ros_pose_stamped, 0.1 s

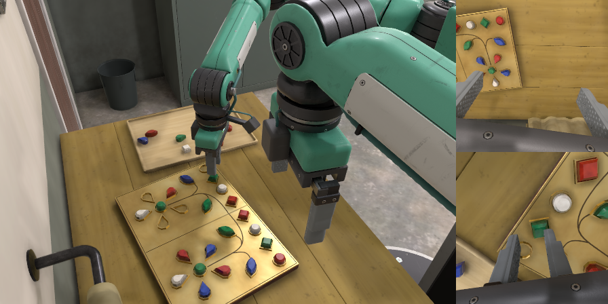R 576 -226 858, 0 0 -100, 45 89 0, 28. L 537 128 1115, 0 0 -100, 0 100 0, 110. Camera 692 427 1465, -17 -74 -65, -97 22 0
right_pose: {position: {x: 0.5755, y: -0.2264, z: 0.8579}, orientation: {x: -0.234, y: -0.972, z: 0.001, w: 0.001}}
right_gripper: {position: 0.0284}
left_pose: {position: {x: 0.5369, y: 0.1281, z: 1.1145}, orientation: {x: 0.001, y: -1.000, z: 0.000, w: 0.002}}
left_gripper: {position: 0.1100}

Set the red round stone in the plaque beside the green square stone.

right_pose: {position: {x: 0.5592, y: -0.2657, z: 0.8750}, orientation: {x: -0.234, y: -0.972, z: 0.001, w: 0.001}}
left_pose: {position: {x: 0.5366, y: 0.1279, z: 1.1147}, orientation: {x: 0.001, y: -1.000, z: -0.001, w: 0.001}}
